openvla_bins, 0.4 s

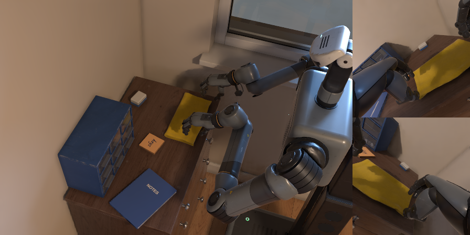R 148 -96 1809, -22 59 78, -91 -42 6, 39, tips 17 19 123, 26 75 124, 6 75 125, -15 74 121. L 77 51 1680, -24 58 78, 91 41 -2, 39, tips 17 -19 123, 26 -74 125, 6 -74 124, -15 -74 121. Camera 2187, 3 -65 -76

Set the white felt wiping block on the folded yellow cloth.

128 123 122 126 131 125 104 128 128 128 128 128 128 128 128 128 128 128 128 128 123 122 126 132 125 104 128 128 128 128 128 128 128 128 128 128 128 128
